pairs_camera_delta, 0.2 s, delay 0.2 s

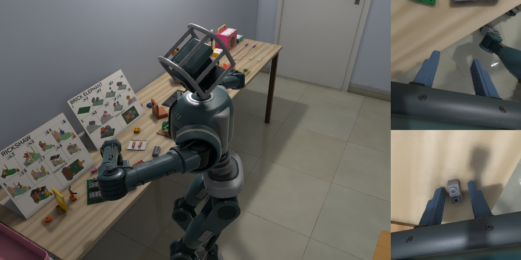R 88 -162 2224, 2 80 59, 100 2 -6, 38. L -321 240 1496, 2 82 57, 97 -16 20, 50. Base. Camera 1194, -2 -81 -59

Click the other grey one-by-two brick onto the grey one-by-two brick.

R: position x=-1 y=+1 z=+0 rotation rx=+0.1 ry=+0.0 rz=+0.0 grip=-38 | L: position x=+0 y=+0 z=+0 | base forward=+0 left=+0 turn_left=+0.0
